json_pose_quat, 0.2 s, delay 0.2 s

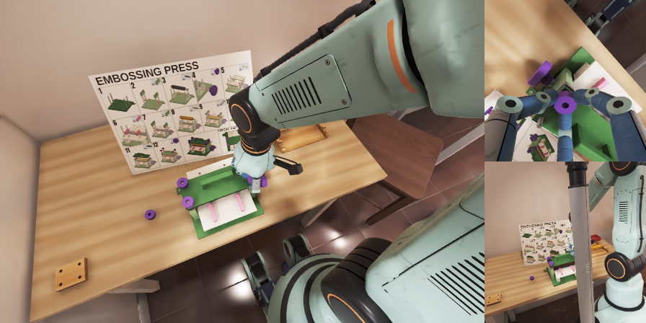R 259 68 129, 0 0 -100, -22 98 0, 21, tips 0 -18 146, 16 10 146, -17 9 146. Base. Head -22 60. Camera 39 185 642, 46 -19 -87, -37 -93 0
{"arm": {"position": [0.259, 0.068, 0.129], "rotation": [0.000, 0.112, -0.994, -0.001], "gripper": 0.021, "thumb": [0.000, -0.018, 0.146], "index": [0.016, 0.010, 0.146], "middle": [-0.017, 0.009, 0.146]}, "base": [0.000, 0.000, 0.000], "head": [-0.383, 1.048]}

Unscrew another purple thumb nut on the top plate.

{"arm": {"position": [0.259, 0.068, 0.130], "rotation": [0.001, 0.555, -0.832, -0.001], "gripper": 0.006, "thumb": [0.000, -0.006, 0.141], "index": [0.003, 0.000, 0.138], "middle": [-0.001, 0.000, 0.138]}, "head": [-0.382, 1.046]}
